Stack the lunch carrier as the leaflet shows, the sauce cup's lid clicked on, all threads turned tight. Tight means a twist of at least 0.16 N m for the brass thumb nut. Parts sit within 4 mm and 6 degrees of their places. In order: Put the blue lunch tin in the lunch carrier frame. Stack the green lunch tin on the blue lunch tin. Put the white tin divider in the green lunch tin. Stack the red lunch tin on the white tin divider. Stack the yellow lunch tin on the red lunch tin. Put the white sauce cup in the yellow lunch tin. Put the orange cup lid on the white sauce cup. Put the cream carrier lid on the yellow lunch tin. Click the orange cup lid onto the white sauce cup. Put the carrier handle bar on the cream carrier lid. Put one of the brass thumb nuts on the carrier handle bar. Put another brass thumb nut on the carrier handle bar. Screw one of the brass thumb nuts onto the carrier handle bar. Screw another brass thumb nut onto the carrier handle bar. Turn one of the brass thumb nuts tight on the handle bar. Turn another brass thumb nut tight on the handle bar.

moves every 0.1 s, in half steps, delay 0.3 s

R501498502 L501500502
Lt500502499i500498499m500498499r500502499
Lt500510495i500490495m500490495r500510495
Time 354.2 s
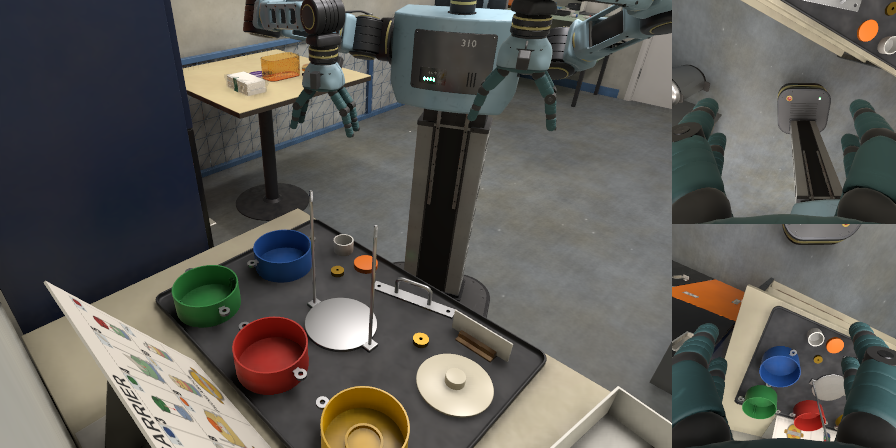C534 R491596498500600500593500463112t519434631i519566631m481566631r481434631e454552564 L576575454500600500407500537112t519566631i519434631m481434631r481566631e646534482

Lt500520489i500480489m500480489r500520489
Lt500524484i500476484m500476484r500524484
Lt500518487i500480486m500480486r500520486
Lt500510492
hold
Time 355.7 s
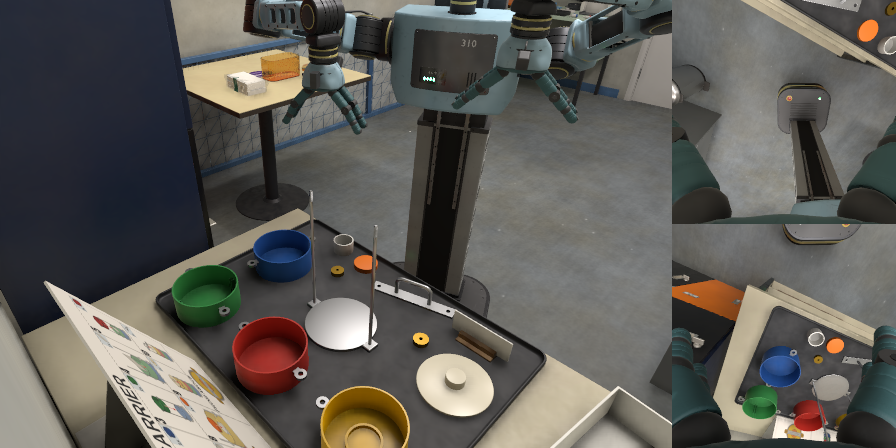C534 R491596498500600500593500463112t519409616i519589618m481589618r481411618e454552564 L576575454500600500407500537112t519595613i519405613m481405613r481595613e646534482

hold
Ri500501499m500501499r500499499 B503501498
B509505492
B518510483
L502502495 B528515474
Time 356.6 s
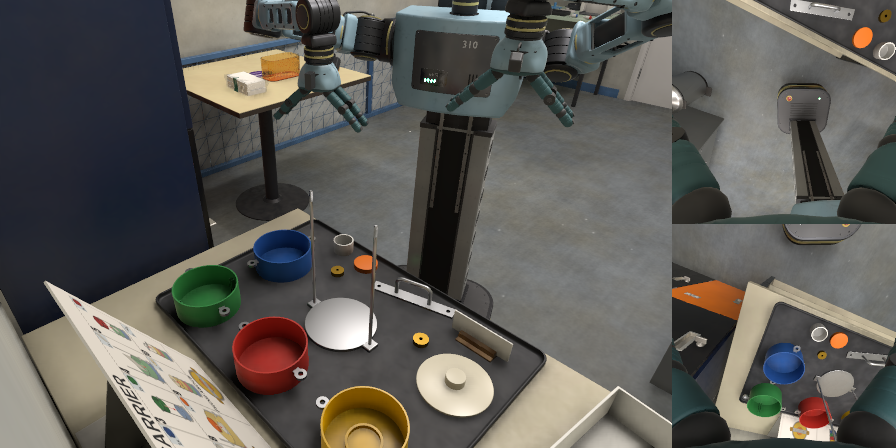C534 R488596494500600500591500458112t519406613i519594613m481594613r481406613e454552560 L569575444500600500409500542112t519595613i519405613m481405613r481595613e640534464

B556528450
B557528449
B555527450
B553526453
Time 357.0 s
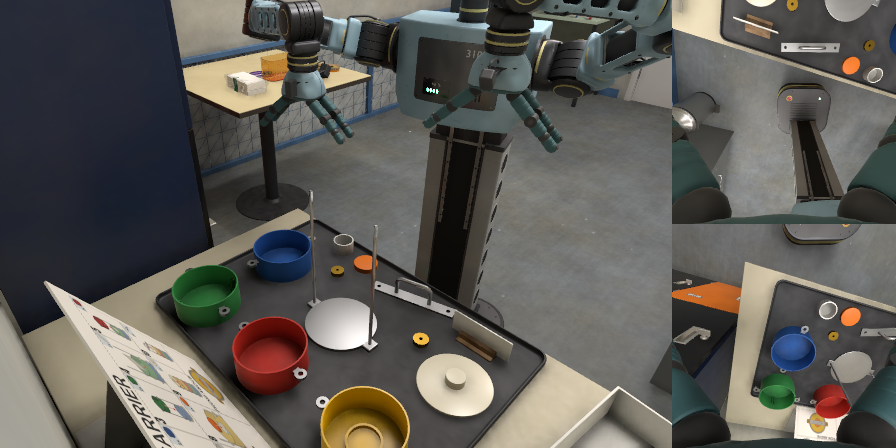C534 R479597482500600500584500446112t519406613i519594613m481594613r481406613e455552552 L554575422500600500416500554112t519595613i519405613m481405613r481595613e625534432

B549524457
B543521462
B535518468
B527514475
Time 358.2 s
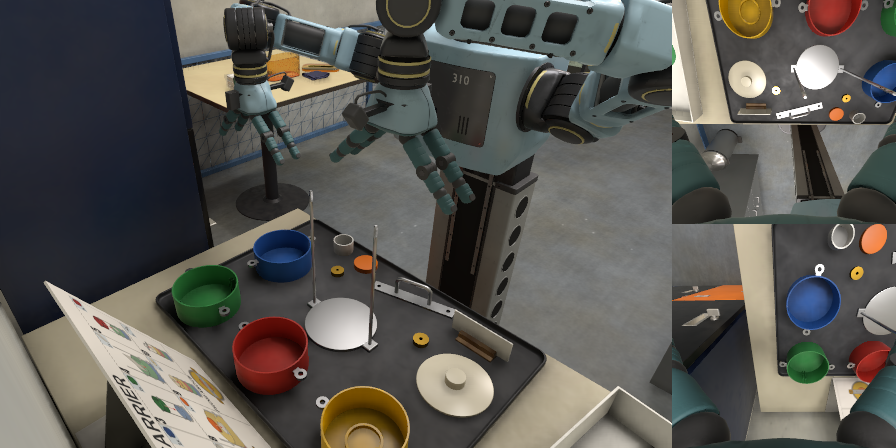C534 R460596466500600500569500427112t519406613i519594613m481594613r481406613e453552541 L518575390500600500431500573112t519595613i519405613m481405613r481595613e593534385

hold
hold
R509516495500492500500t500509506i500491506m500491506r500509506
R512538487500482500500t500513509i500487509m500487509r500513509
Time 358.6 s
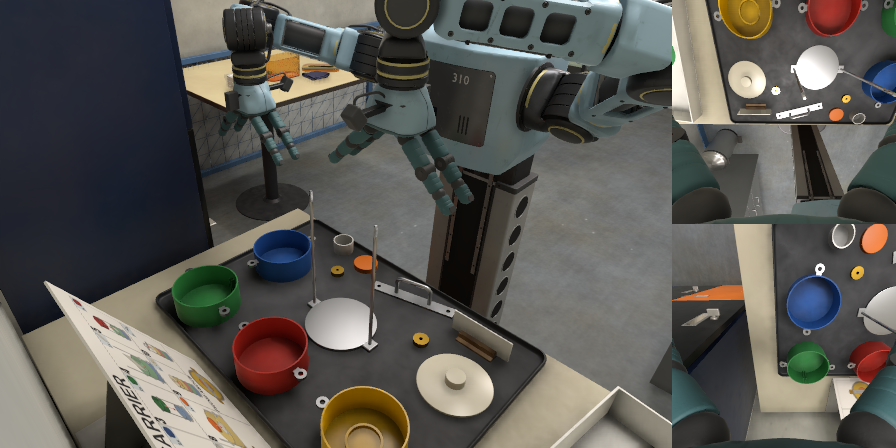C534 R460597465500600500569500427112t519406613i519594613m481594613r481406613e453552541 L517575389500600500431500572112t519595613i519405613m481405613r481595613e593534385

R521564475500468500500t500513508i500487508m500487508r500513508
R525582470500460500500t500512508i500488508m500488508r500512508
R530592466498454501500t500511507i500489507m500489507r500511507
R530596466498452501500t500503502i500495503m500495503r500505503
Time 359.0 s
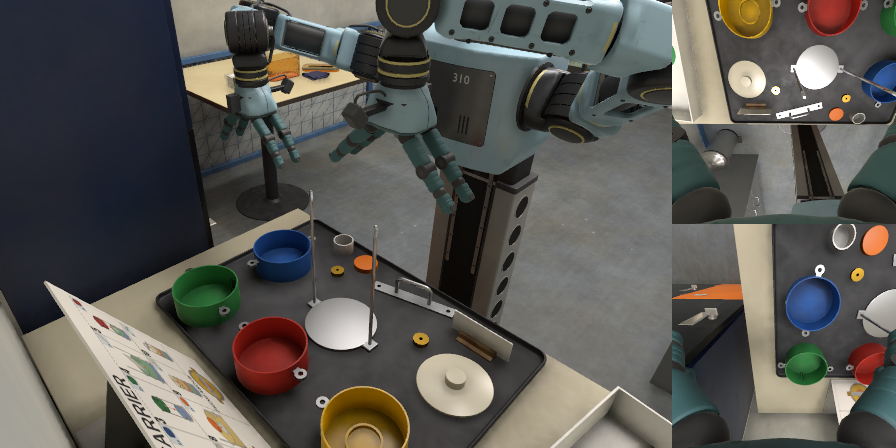C534 R461600464500600500572500431112t519416620i519586619m481586619r481414619e452554539 L517575389500600500431500572112t519595613i519405613m481405613r481595613e593534385

R530598466498450501500t500507503i500488505m500488505r500512505
R530600466498450501500t500503502i500496502m500496502r500504502
R528602466498450501500t500508503i500490504m500490504r500510504
R525602470498452501500t500511504i500485505m500485505r500515505e498530454
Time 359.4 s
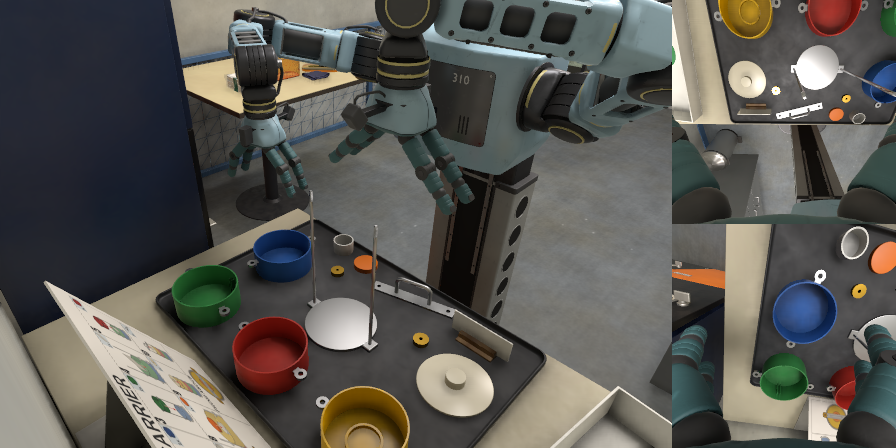C534 R465614458500600500587500451112t519426626i519575626m481575626r481425626e451559533 L517575389500600500431500572112t519595613i519405613m481405613r481595613e593534385

R520594478498460501500t500501500i500501500m500501500r500499500e499532462
R514582486498470501500t500494498i500507498m500507498r500493498e501528468
R509556495i500509497m500509497r500491497
hold
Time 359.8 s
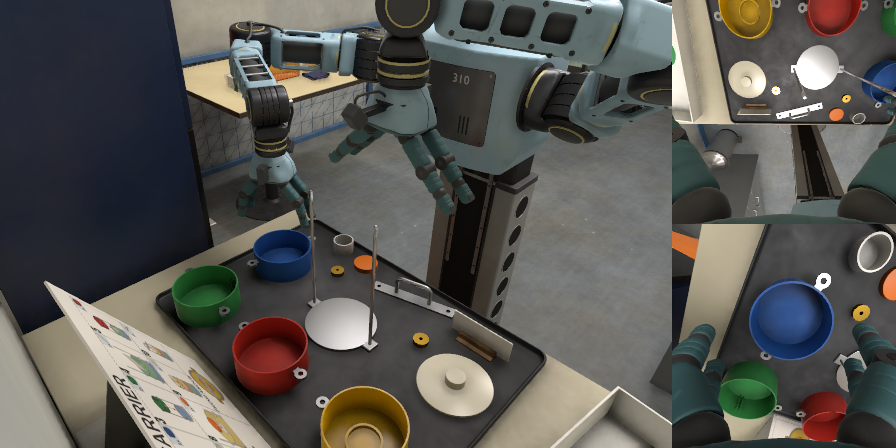C534 R469630453500600500597500475110t519436631i519562631m481562631r481438631e451564526 L517575389500600500431500572112t519595613i519405613m481405613r481595613e593534385

hold
hold
hold
hold
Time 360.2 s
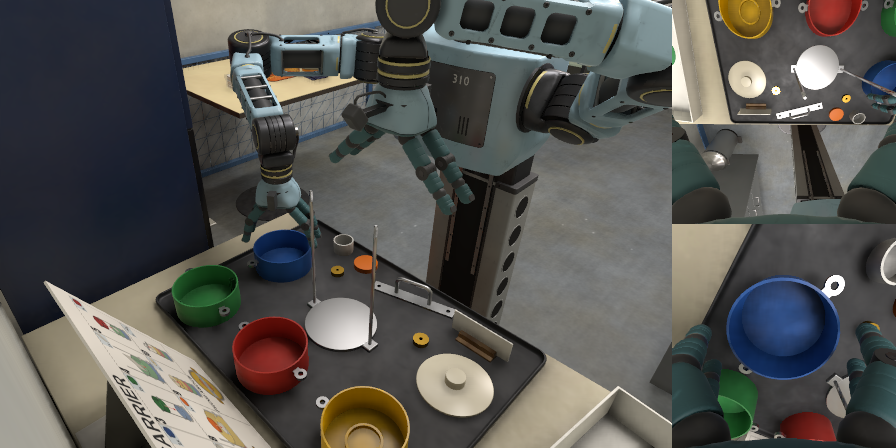C534 R470639452500600500599500485112t519429628i519571628m481571628r481429628e451566524 L517575389500600500431500572112t519595613i519405613m481405613r481595613e593534385

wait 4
R503512501 L505478502500508500500t500487509i500514509m500514509r500486509
R501526504 L514458503500518500500t500486509
R501534504500498500500 L536444506500530500500
R501536504 L561442510500540500500t500490506i500510506m500510506r500490506
R503532501 L586460514500544500500t500489507i500510507m500510507r500489507
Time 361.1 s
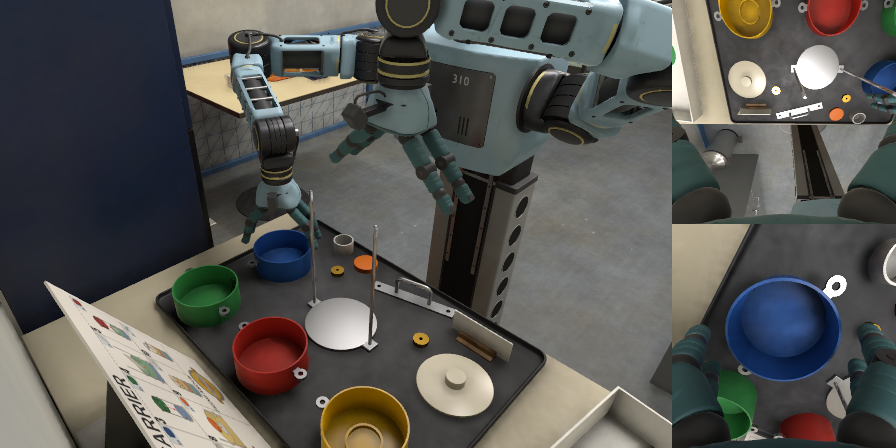C534 R470640452500600500599500485112t519429628i519571628m481571628r481429628e451567524 L518574389500600500432500574112t519588618i519411618m481411618r481589618e593533386

R503528501t500506503i500495503m500495503r500505503 L602482517500548500500t500487508i500513508m500513508r500487508e583516489
R502520499t500512503i500489503m500489503r500511503 L610508518500548500500t500488505i500514506m500514506r500487506
R503514501t500512503i500489503m500489503r500511503 L610524518499548498500t500488503i500514504m500514504r500487504
Rt500505501i500495501m500495501r500505501 L606542517499548498500t500490501i500511502m500511502r500489502
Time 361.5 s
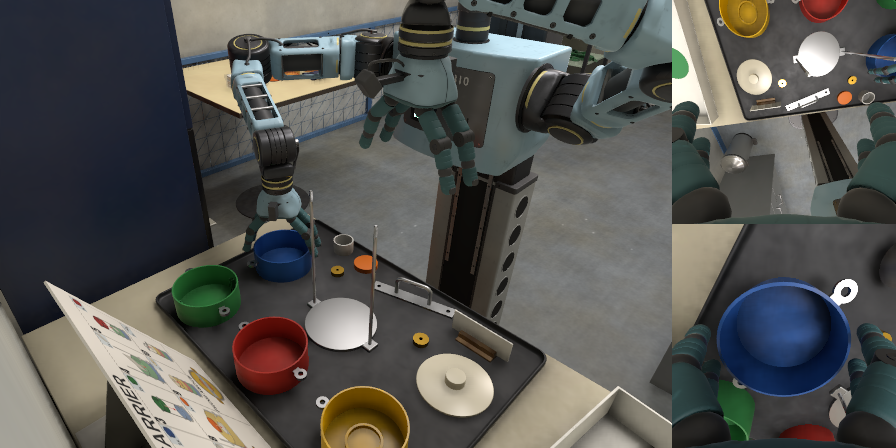C534 R470646452500600500599500486112t519429628i519571628m481571628r481429628e451569523 L527566391500600500449500586112t519573627i519424626m481424626r481575626e602534385

Rt500511503i500488505m500488505r500511505 L599554515501548497500t500487501i500514501m500514501r500486501
Rt500520505i500475507m500475507r500524507 L588570515501548497500t500488500i500513500m500513500r500487500
Rt500527504i500465506m500465506r500535506 L579582512501548497500t500488500i500512500m500512500r500488500
R501504502i500465506m500465506 L564594511501548497500t500489500i500512500m500512500r500488500
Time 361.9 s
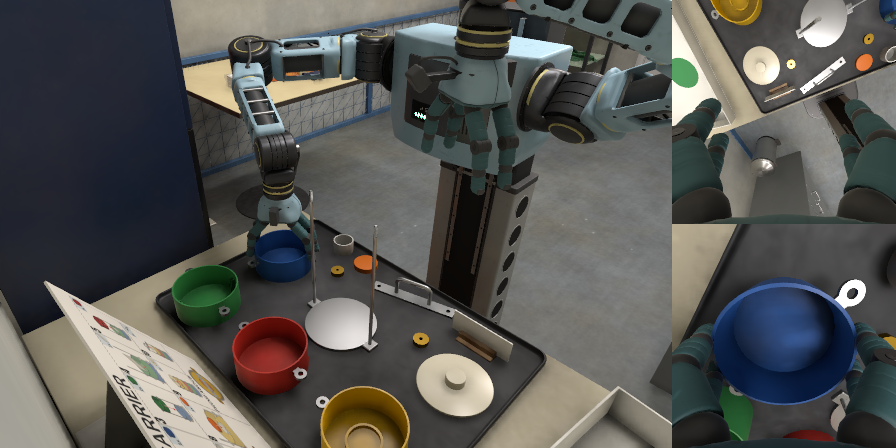C534 R470647452500600500599500486112t519435630i519566630m481566630r481434630e451570523 L543570393499600499473500596103t519559631i519440631m481440631r481560631e617541383

R501500502 L550600510501548497500t500488500i500512500m500512500r500488500
R503484501r500533505 L537606508500548500500t500488500i500512500m500512500r500488500
R503460501503498501500t499524504 L528608507500548500500t500488500i500512500m500512500r500488500
R503424501501484502500 L519610506500548500500t500488500i500512500m500512500r500488500
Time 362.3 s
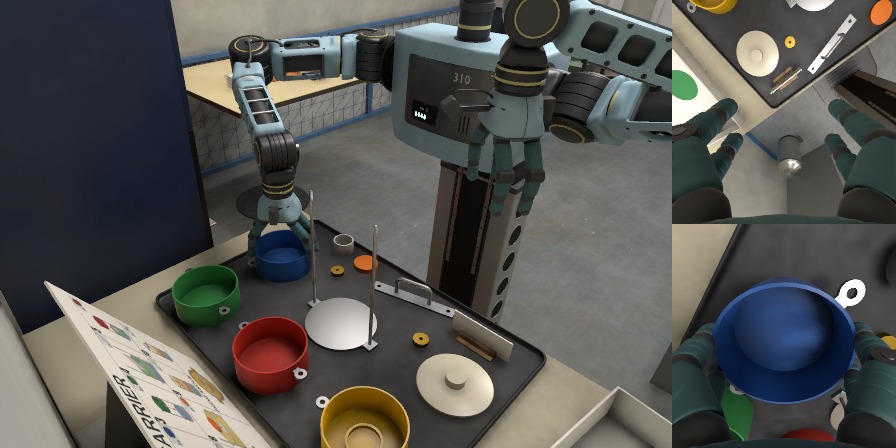C534 R470647452500600499599500486111t519438630i519565631m481565631r481436631e451570523 L555583395500600500499500600073t519543631i519455631m481455631r481546631e628552383

R501394502500466500500 L513612506500548500500t500488500i500512500m500512500r500488500
R501374504500450500500 L508612506500550500500t500487500i500512500m500512500r500488500
R501362504500442500500 L503612503500550500500t500494500i500512500m500512500r500488500
R503356501502438499500 L503612501500548500500t500494500i500507500m500507500r500492500
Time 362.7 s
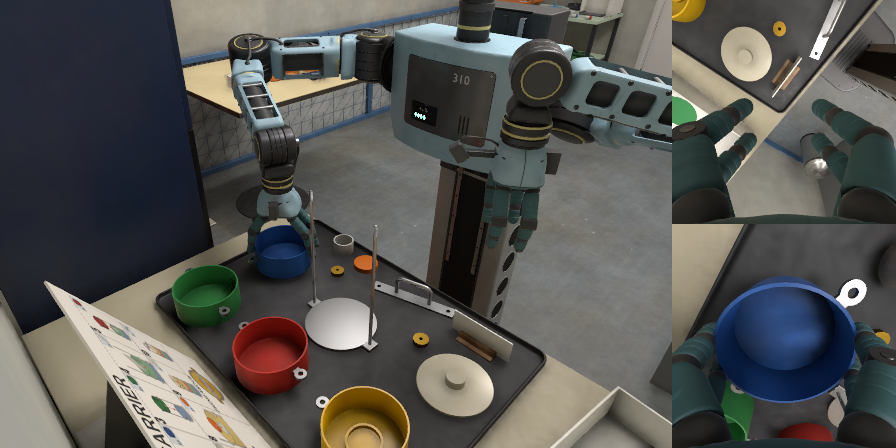C534 R470640452500600500599500490111t519438631i519565631m481565631r481437632e451566524 L559600395500600500524500597044t519528631i519468631m481468631r481532631e634560384

R504354499502436499500 L501612502501548502500i500506500m500506500r500494500e503518501
R506354494502434499500 L501612504499548503500t500497499i500504499m500504499r500496499e498512501
R512356487500434500500 L503610503499546503500t500491497i500513496m500513496r500487496e492512496
R522362473500434500500 L503602503498538501500t500499500i500502500m500502500r500498500
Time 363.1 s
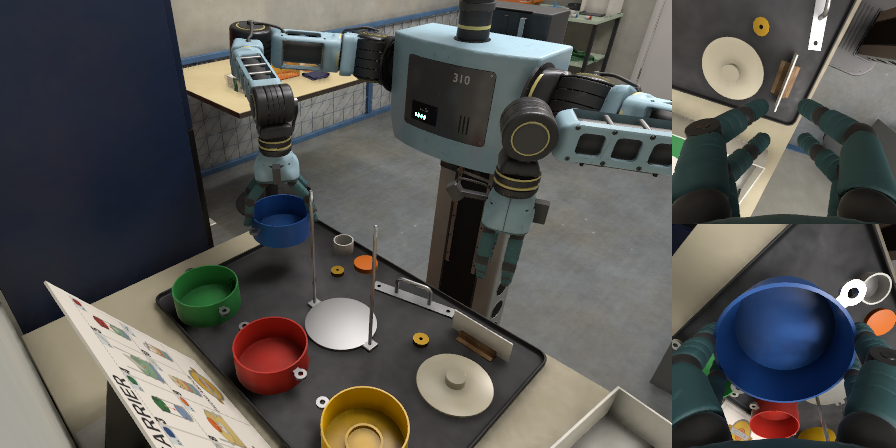C534 R470617452500600500597500524111t519438631i519565631m481565631r481437632e451559526 L560620395501600500552499585021t519517631i519481631m481481631r481519631e635565385

R532368459500436500500e522444443 L503588501498528501500
R545382441500436500500 L501560502500518500500
R556396425500436500500i501465506r501531505
R566416412500436500500 L501512502t500501500
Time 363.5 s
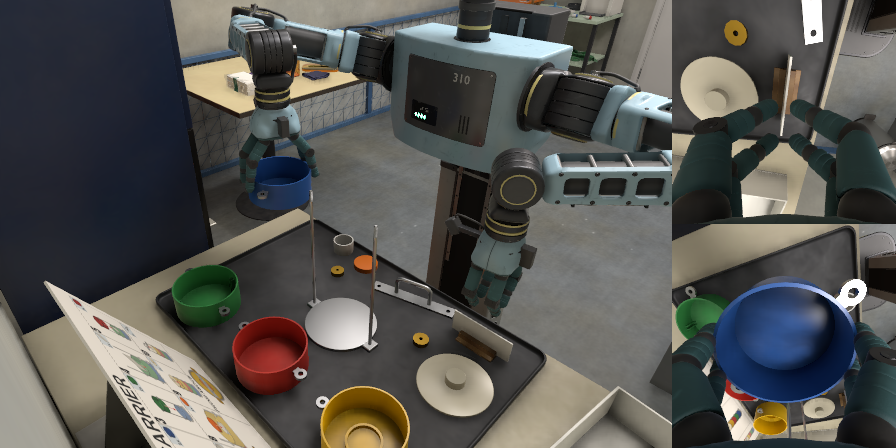C534 R472595448500600500582500557111t519438631i519565631m481565631r481437632e453551521 L560637396500600500569500572012t519514631i519486630m481486630r481514630e633567384

R573432402500436500500
R579450395498436501500
R582466390498436501500
R583484387498436501500
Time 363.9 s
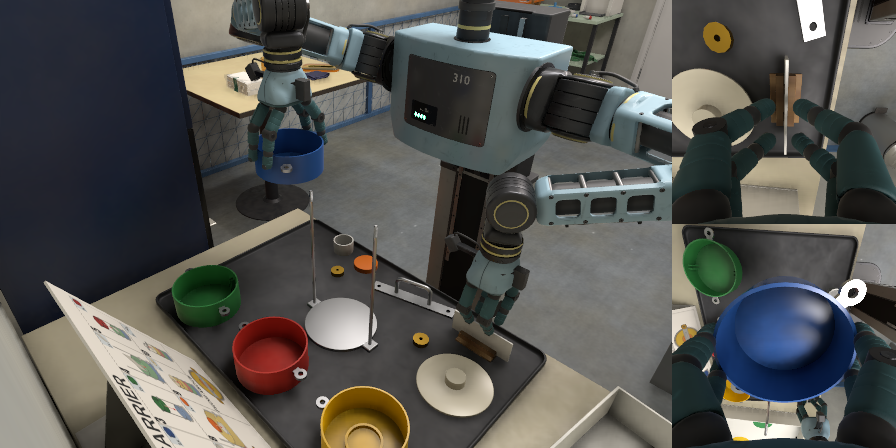C534 R480581437500600501561499579111t519438631i519566631m481565631r481437632e460543506 L560641395501600500572500569015t519516631i519484631m481484631r481515631e632567383

R580504391498438501500
R567538408498440501500
R550570431497448499500
R528584460496462499500
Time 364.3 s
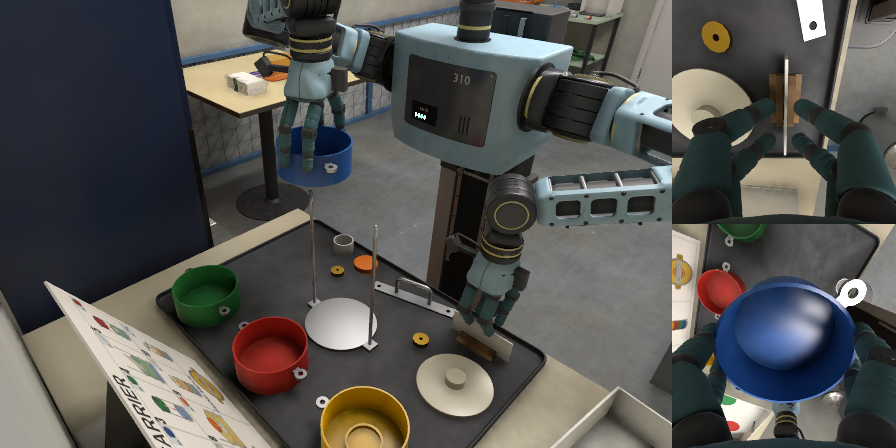C534 R493576419500600501530499595111t519438631i519566631m481565631r481437632e472542487 L560641395500600500572500569016t519516631i519484631m481484631r481515631e632567383

R513578483t499524504i501465506m501465506r501530505
R505554496
R501530502498498501500
hold
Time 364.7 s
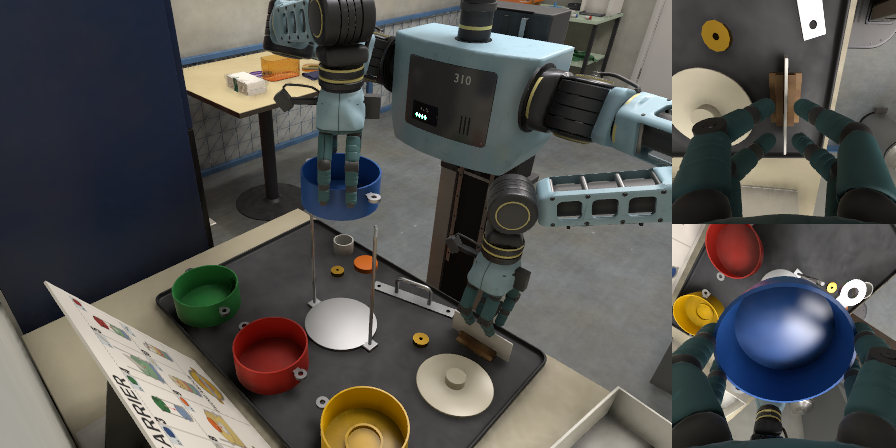C534 R500586408500600501504499600111t519438631i519566631m481565631r481437632e477547480 L560641395500600500572500569016t519516631i519484631m481484631r481516631e632567383

Ri501465506m501465506r501530505
Ri501465506m501465506r501530505
Ri501465506m501465506r501530505
Ri501465506m501465506r501530505
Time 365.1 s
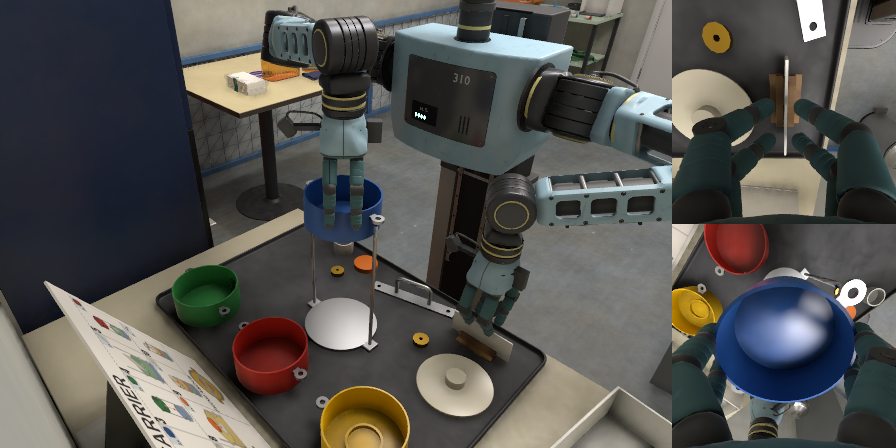C534 R501591408500600500502500600111t519438631i519566631m481566631r481437632e476549480 L560641395500600500572500569016t519516631i519484631m481484631r481515631e633567383

Ri501465506m501465506r501529505
Ri501465506m501465506r501529505 L501498504
R500498506i501465506m501465506r501529505
Rt498525504i501465506m501465506r501529505
Ri501465506m501465506r501529505 L499498504
Ri501465506m501465506r501529505
Rt499525504i501464506m501465506r502529505
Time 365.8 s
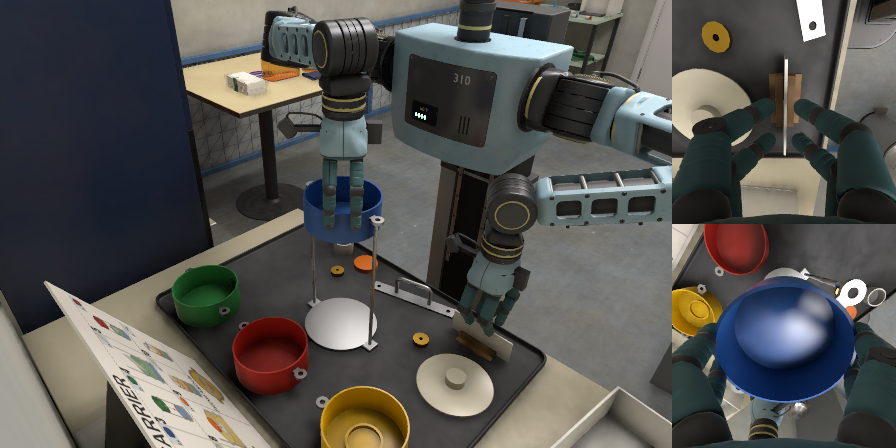C534 R501591408500600500502500600111t519438631i519566631m481566631r481437632e476549480 L560641396500600500572500569016t519516631i519484631m481484631r481516631e633567383

Ri501464506m501465506r502529505
Ri501464506m501465506r502529505
R499498503i501464506m501465506r501529505
R497498503501500496500i501464506m501465506r501529505
R497502503i501464506m501465506r501529505
R497508503i501464506m501465506r501529505
R499514503i501464506m501465506r501528505
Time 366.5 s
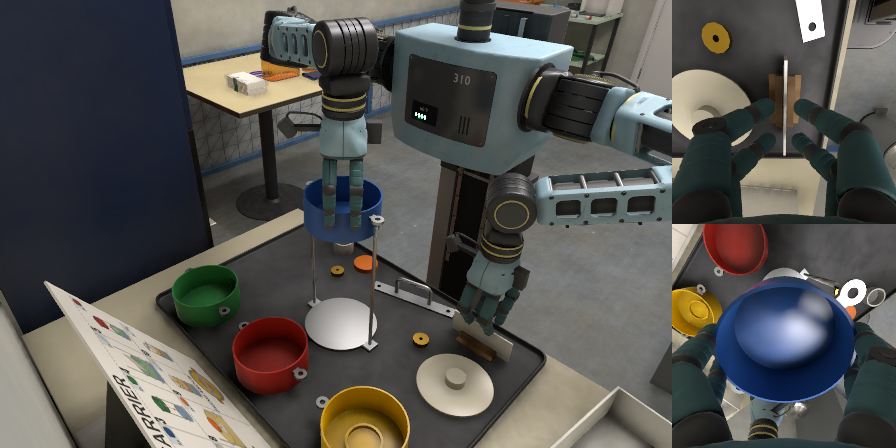C534 R500591408500600500502500600111t519438631i519566631m481566631r481437632e476549480 L560641396500600500572500569016t519516631i519484631m481484631r481516631e632567383

R499516504i501464506m501465506r501528505
R501514504i501464506m501465506r501528505
Ri501464506m501465506r501528505
Ri501464506m501465506r501528505
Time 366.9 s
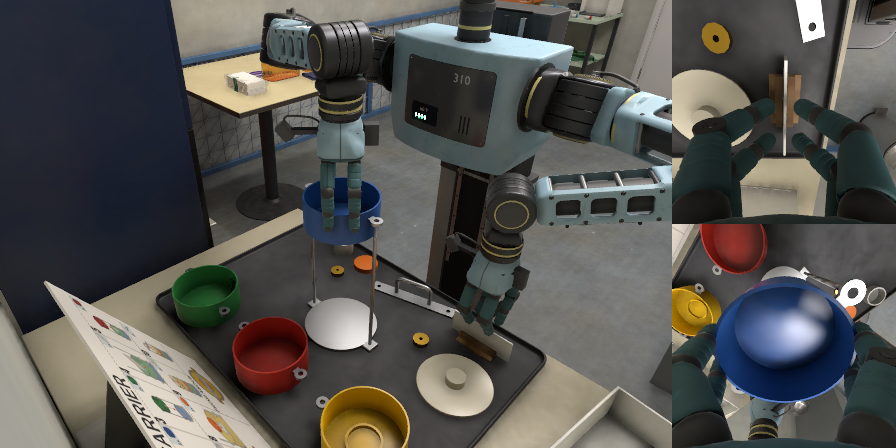C534 R500593408502600500502500600111t519438631i519566631m481566631r481437632e475550480 L560641396500600500572500569016t519516631i519484631m481484631r481516631e632567383

Ri501464506m501466506r501528505
Ri501464506m501466506r501528505
Ri501464506m501466506r501528505
Ri501464506m501466506r502528505
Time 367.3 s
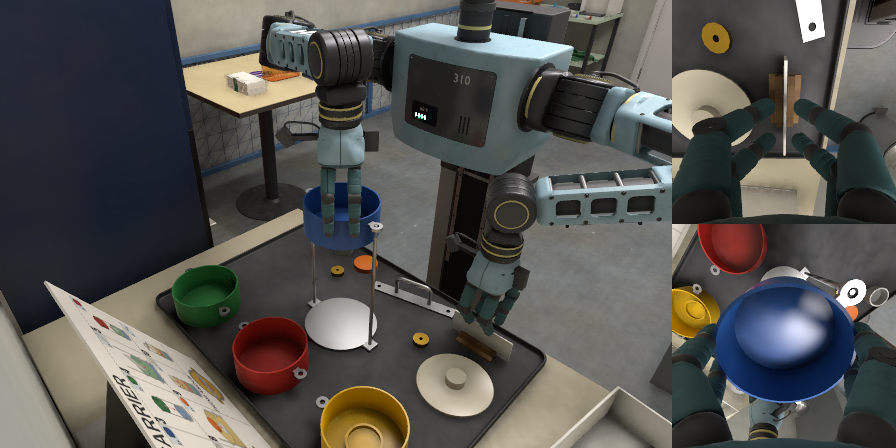C534 R500594408502600500502500600111t519438631i519566631m481566631r481437632e475550480 L560641396500600500572500569016t519516631i519484631m481484631r481516631e632567383

R499508504i501464506m501466506r502528505
R499524504i501464506m501466506r502528505
R499546503t499526504i501464506m501466506r502528505
R499566503i501464506m501466506r502528505
R501578502i501464506m501466506r502528505
R501584504i501464506m501466506r502527505
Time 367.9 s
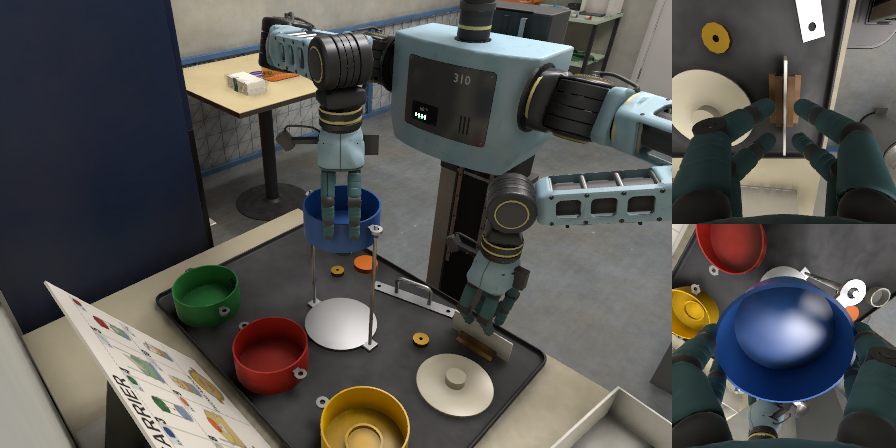C534 R500598408502600500502500600111t519438631i519566631m481566631r481437632e474552480 L560641396500600500572500569016t519516631i519484631m481484631r481516631e632567383

R501586504i501464506m501466506r502527505
R499588504i501464506m501466506r502527505
R499588504i501464506m501466506r502527505
R499588504i501464506m501466506r502527505
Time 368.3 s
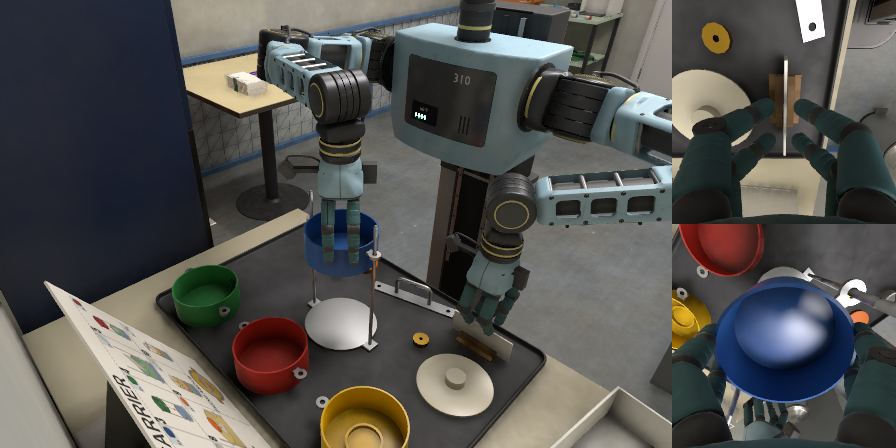C534 R500611408502600500502500600111t519439631i519566631m481566631r481437632e473558480 L560641396500600500572500569016t519516631i519484631m481484631r481516631e632567383

R501588504i501464506m501466506r502527505
R501586504i501464506m501466506r502527505
R501586504i501464506m501466506r502527505
R501586504i501464506m501466506r502527505
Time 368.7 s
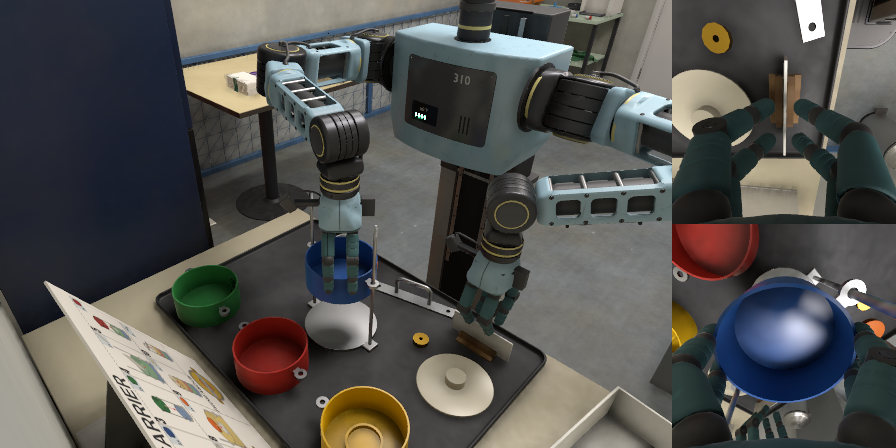C534 R500625408502600501502499600111t519439631i519566631m481566631r481437632e472564480 L560641396500600500572500569016t519516631i519484631m481484631r481516631e632567383

R499580504i501464506m501466506r502527505
R499568503i501464506m501466506r502527505
R499548504t499513503i501482505m501483505r501513504
R501528504t500499500i500501500m500499500r500501500
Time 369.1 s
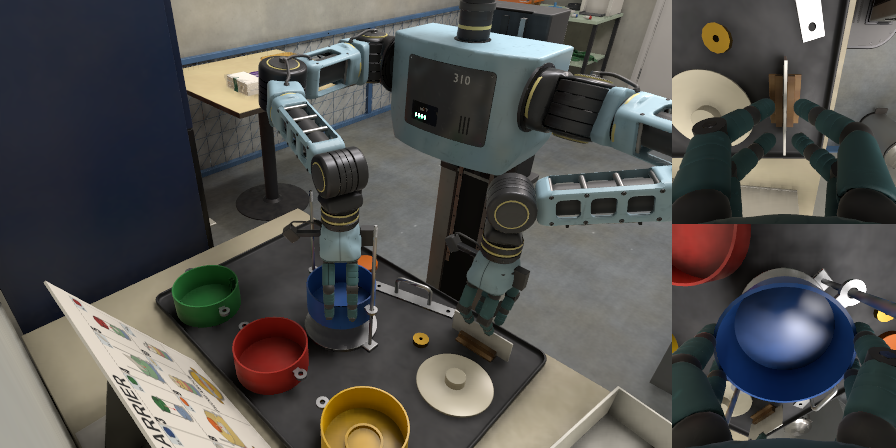C534 R500640408502600501502499600111t519439631i519566631m481566631r481437632e473571479 L560641396500600500572500569016t519516631i519484631m481484631r481516631e632567383

R501510504500502500500t500498500i500502499m500502499r500498500
Rt500497500i500504498m500504498r500496499
Rt500491498i500506496m500507496r500493497
Rt500492497i500506496m500507496r500493496
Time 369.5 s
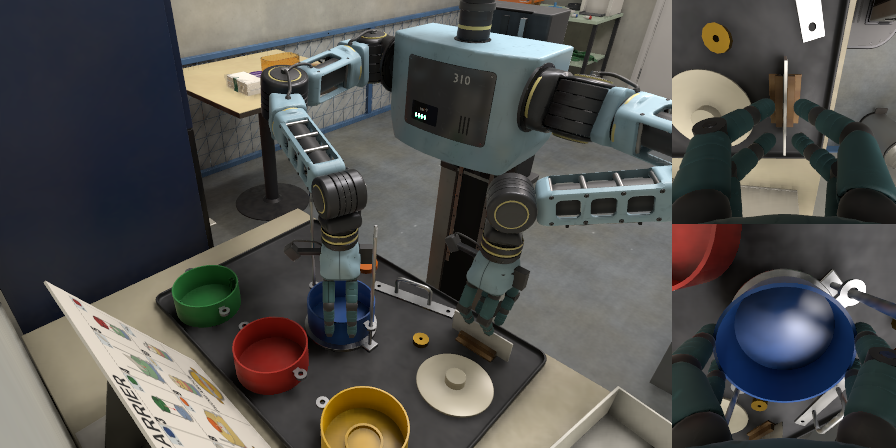C534 R500645408502600501502499600112t519435630i519568630m481568630r481434631e473574479 L560641396500600500572500569016t519516631i519484631m481484631r481516631e632567383

R499500503t500495498i500502499m500502499r500496498
Rt500500499i500499501m500498501r500499500
R499488503t500501501
R501466502i500498501r500501500
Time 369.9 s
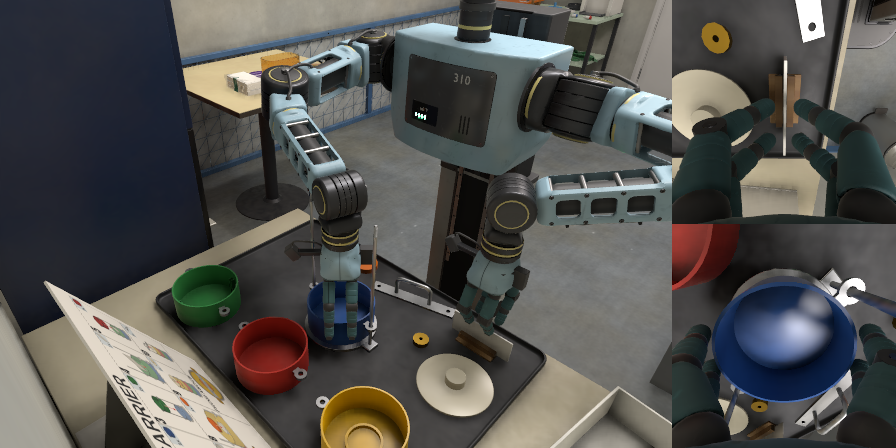C534 R500645408502600501503499600112t519428628i519573627m481574627r481428628e473574478 L560641396500600500572500569016t519516631i519484631m481484631r481516631e632567383

R501436502r500501500
R501406502
R501382504
R499368504
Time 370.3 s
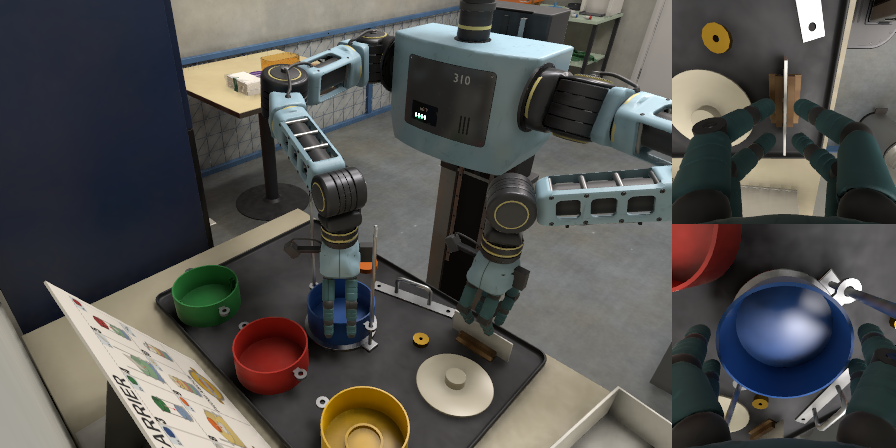C534 R500641408502600501503499600112t519428629i519571628m481571628r481429628e473572479 L560641396500600500572500569016t519516631i519484631m481484631r481516631e632567383

R501360504e505428502
R501358504e508432504
R501358502e514430503
R501358504e519436500
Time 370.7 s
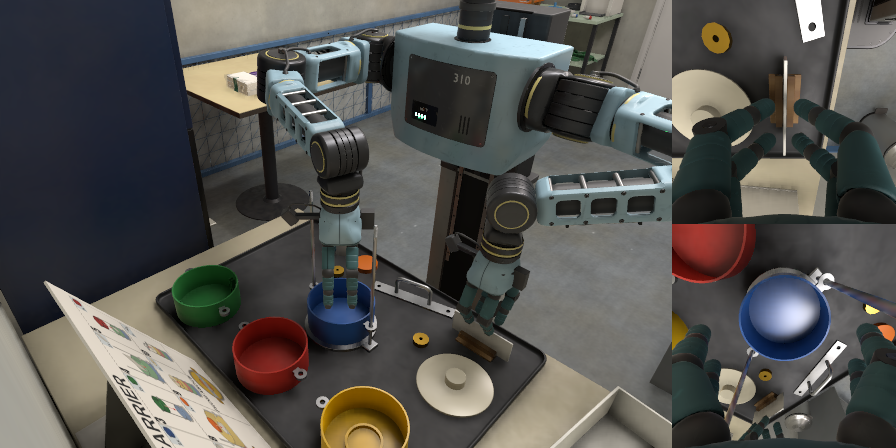C534 R500622408502600500503500600112t519428629i519571628m481571628r481429628e472563480 L560641396500600500572500569016t519516631i519484631m481484631r481516631e632567383

R499366504
R501380504
R501408504
R501444504
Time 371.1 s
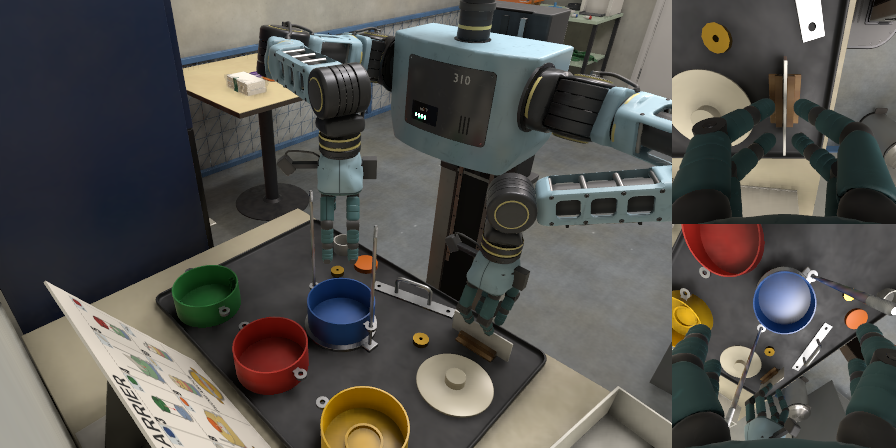C534 R500600408502600500503500600112t519428629i519571628m481571628r481429628e474552480 L560641396500600500572500569016t519516631i519484631m481484631r481516631e632567383

hold
hold
hold
hold
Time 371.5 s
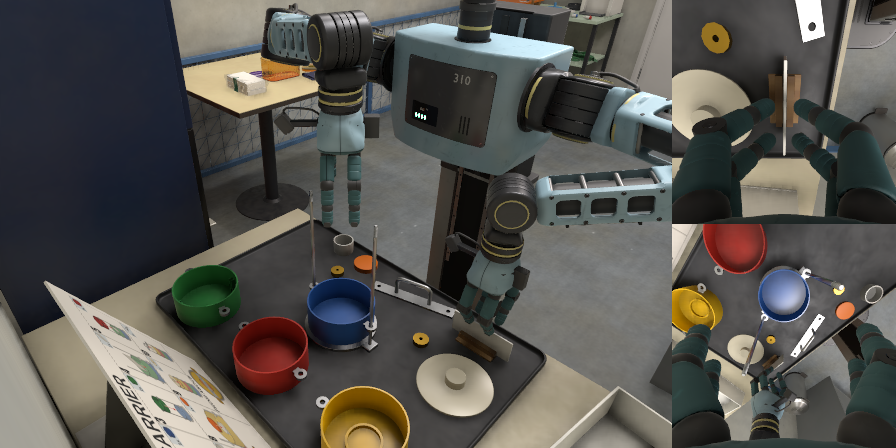C534 R500588408502600501503499600112t519428629i519571628m481571628r481429628e477547480 L560641396500600500572500569016t519516631i519484631m481484631r481516631e632567383

R481512507i500501500r500499500
R459526510
R428548517500502500500
R402562523
R386574526498504501500
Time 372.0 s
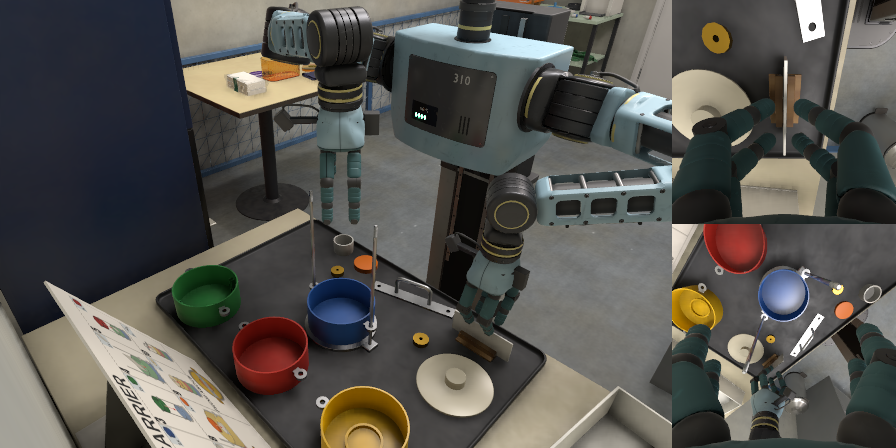C534 R499589408502600501503499600112t519428629i519571628m481571628r481429628e475548481 L560641396500600500572500569016t519516631i519484631m481484631r481516631e632567383

R376580528499504503500
R375582530499504503500
R375584530501504502500
R374584528499504503500
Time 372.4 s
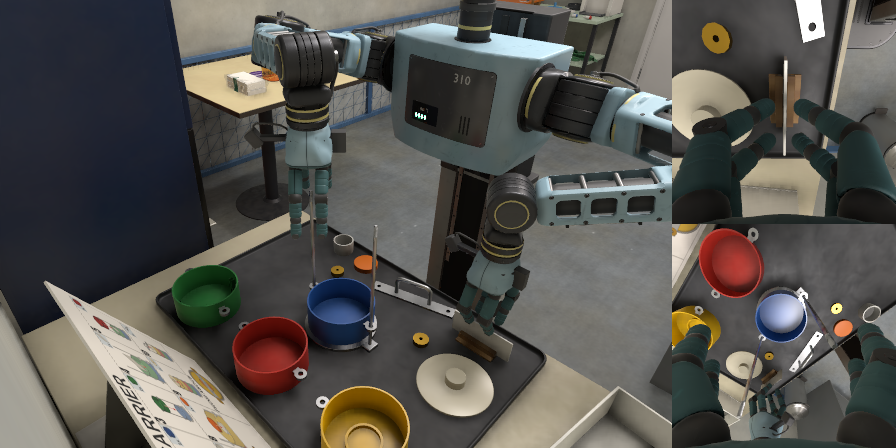C534 R482600411502600500505500600112t519428629i519572628m481571628r481428628e468554487 L560641396500600500572500569016t519516631i519484631m481484631r481516631e632567383

R374586528501504502500
R374588528499504503500
R377590529499504503500
R384596527499504503500
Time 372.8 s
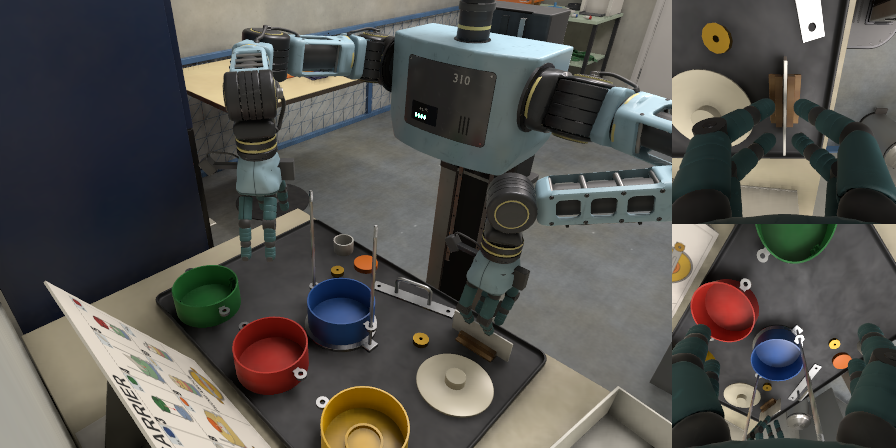C534 R462614415502600500507500600112t519428629i519572628m481571628r481428628e462560492 L560641396500600500572500569016t519516631i519484631m481484631r481516631e633567383

R394600525499504503500
R422600520499504503500
R452590513
R476562509
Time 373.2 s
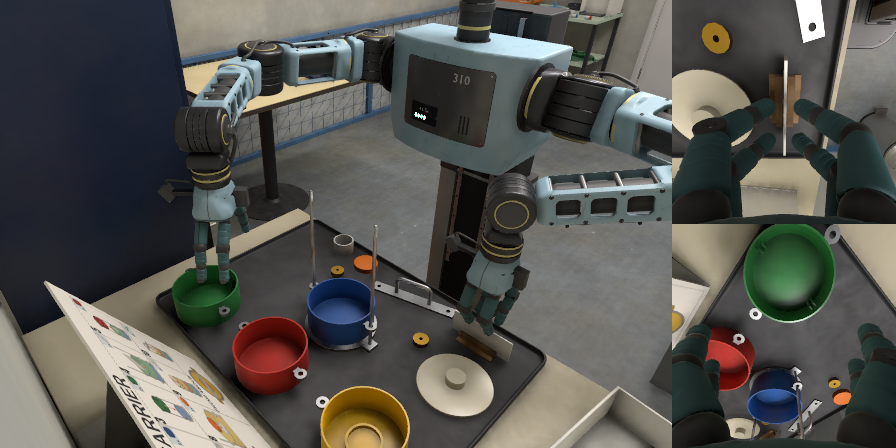C534 R445626419501600500508500600112t519428629i519572628m481571628r481428628e461568493 L560641396500600500572500569016t519516631i519484631m481484631r481516631e633567383

R491534505
hold
R501504502
hold
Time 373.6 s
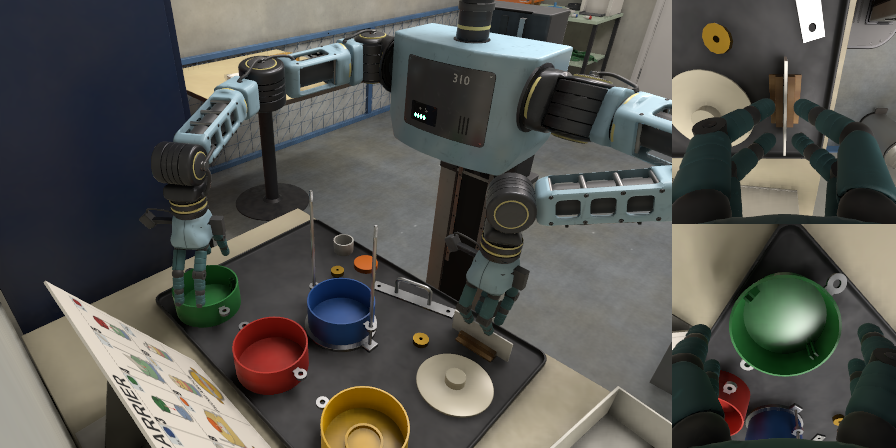C534 R437640420501600500510500600112t519428629i519572628m481571628r481428628e461574492 L560641396500600500572500569016t519516631i519484631m481484631r481516631e633567383

hold
R501512504
R504524505500502500500
R502534506
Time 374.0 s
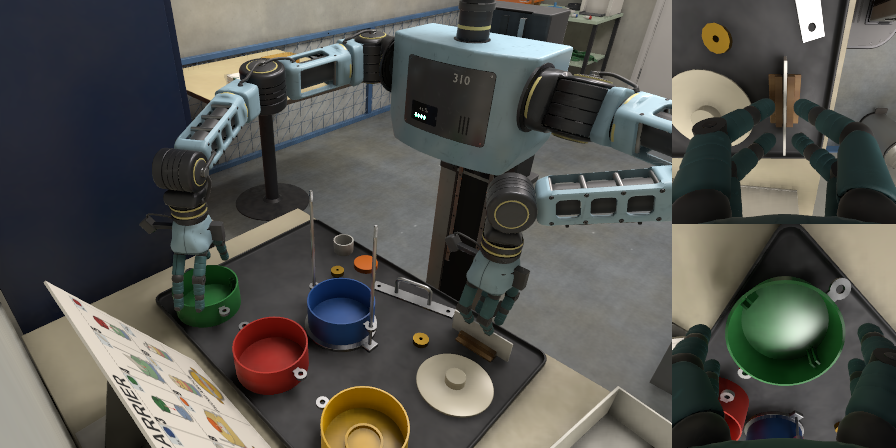C534 R437641420500600500510500600112t519428629i519572628m481571628r481428628e461574492 L560641396500600500572500569016t519516631i519484631m481484631r481516631e633567383

R502536506
R501534504
R501528504t500509503i500492503m500494503r500509503
R501520504t500515503i500486503m500488503r500515503
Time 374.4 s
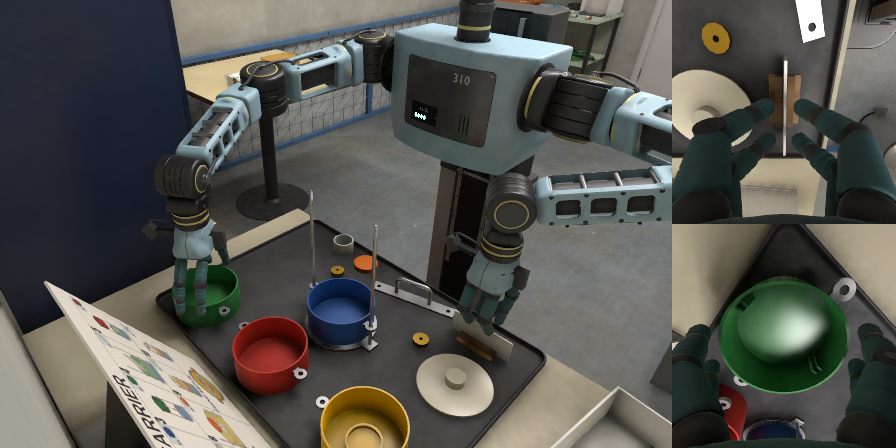C534 R437646421500600500511500599112t519428629i519572628m481571628r481428628e462576492 L560641396500600500572500569016t519516631i519484631m481484631r481516631e633567383

R501512504t500507501
R501510504t500505502i500489504m500489504r500509503
Rt500513505i500477507m500477507r500521507
Rt500522506i500466507m500467507r500533507
